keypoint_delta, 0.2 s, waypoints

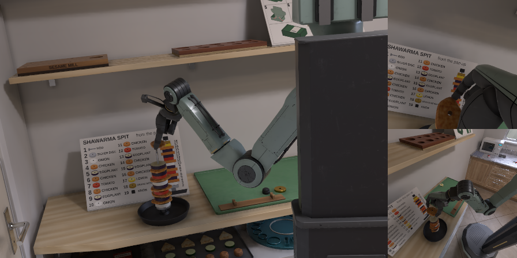R -172 445 1437, -36 93 5, 4 -3 100, 46, tips 20 12 147, 19 100 150, 8 54 77, -14 51 69. Base. Camera 1617, -3 28 96, 100 9 0

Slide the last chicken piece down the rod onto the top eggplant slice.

R493501489502500511499501482t500507500i501494500m500500500r500500500 B500500500
